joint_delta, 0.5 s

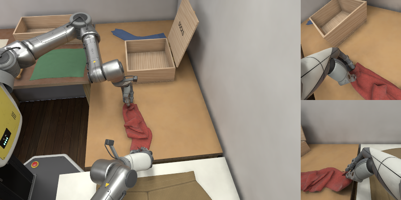R joints 76 67 -77 107 -116 33 -90, 633 -97 883, 3 64 -77, 100 -6 0, 0, tips 17 39 135, 26 53 136, 6 54 137, -11 52 131. L joints 76 61 -74 125 76 -95 160, 590 194 851, 5 -40 -92, -21 -90 38, 18, tips 16 -34 134, 25 -68 136, 7 -68 135, -12 -68 132. Torso joints 587. Base. Camera 621 -522 1697, 7 65 -76, 100 -9 1

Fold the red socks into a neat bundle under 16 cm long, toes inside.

Rt502516495i497491496m500494497r500501500 L545498501517453513292485t501488497i499508498m500504499r500505500 B500500500
